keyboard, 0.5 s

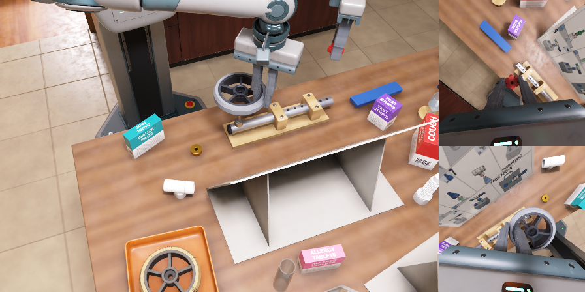R 97 649 615, 0 100 0, -92 0 39, 16. L 288 623 760, 0 100 0, -25 0 -97, 35. Camera 806, 0 80 60, 100 0 0

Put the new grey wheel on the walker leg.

R> f21 w1 x16 L> x10
